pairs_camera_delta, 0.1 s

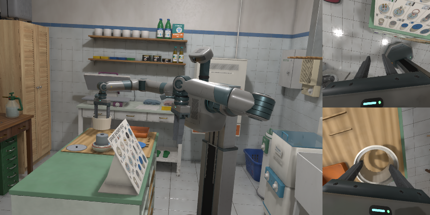R -467 92 2160, -6 98 18, -90 -13 42, 100. L 74 147 1266, -8 98 18, -26 -20 94, 44. Base. Camera 640, 5 -98 -18

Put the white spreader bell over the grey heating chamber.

R: position x=+14 y=-9 z=-59 rotation rx=+1.2 ry=-21.6 rz=-4.1 grip=+3 | L: position x=-23 y=-28 z=+56 rotation rx=+0.5 ry=+1.6 rz=+2.3 | base forward=+0 left=+0 turn_left=+0.0
